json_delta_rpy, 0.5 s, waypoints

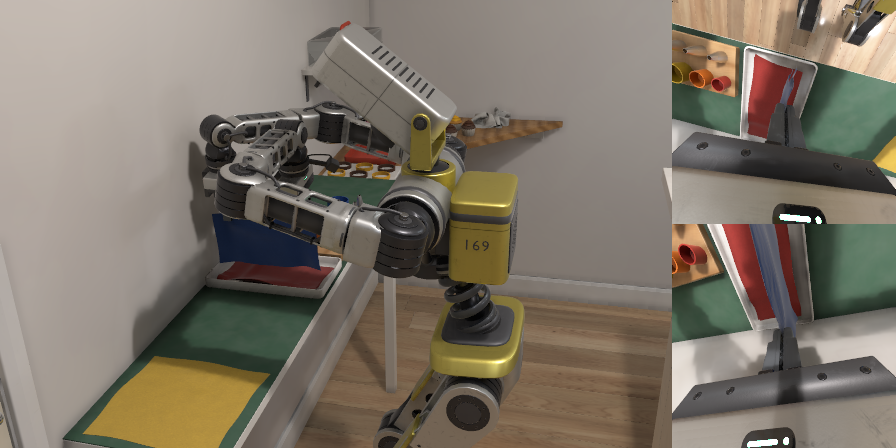R 526 -114 172, 4 -13 -99, -1 99 -13, 2. L 352 -116 173, 0 -13 -99, -1 99 -13, 2. Base. Camera -223 1370 856, 29 -87 -40, -95 -30 -4

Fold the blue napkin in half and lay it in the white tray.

{"right": {"position": {"x": 0.8, "y": -51.2, "z": -6.3}, "rotation": {"roll": -4.4, "pitch": -0.2, "yaw": 0.1}, "grip": 0.03}, "left": {"position": {"x": 0.8, "y": -52.4, "z": -6.3}, "rotation": {"roll": -4.3, "pitch": 0.2, "yaw": 0.0}, "grip": 0.04}}
